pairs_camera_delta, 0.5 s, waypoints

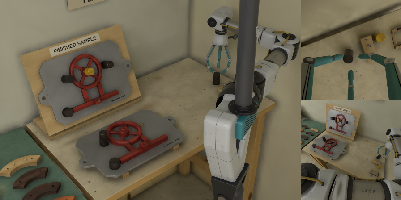R 346 -157 2131, 2 84 55, -20 54 -82, 50, tips 0 -32 199, 27 16 200, -27 16 200. Base. Camera 1141, -2 -83 -55

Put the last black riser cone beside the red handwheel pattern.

position x=-3 y=+33 z=+32 rotation rx=+0.3 ry=+0.2 rz=-0.3 grip=+1 thumb thumb_x=+0 thumb_y=+0 thumb_z=+0 index index_x=+0 index_y=+0 index_z=+0 middle middle_x=+0 middle_y=+0 middle_z=+0
